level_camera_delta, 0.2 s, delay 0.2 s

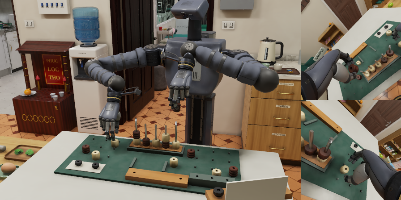R -166 562 1109, 0 100 0, -24 0 -97, 48, tips 15 15 124, 24 78 125, 7 78 125, -10 40 66, -22 39 59. L 95 408 1052, 0 100 0, 41 0 91, 25, tips 15 -25 124, 24 -65 125, 7 -65 126, -10 -42 56, -22 -42 51. Base. Camera 630, -1 35 94, 100 2 0

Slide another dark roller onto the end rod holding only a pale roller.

R501499499500500500501t499500500i500501500m500500500r500500499l500500500 L500506501500500500485t500487497i499505499m500508497r500500500l500500500 B500500500
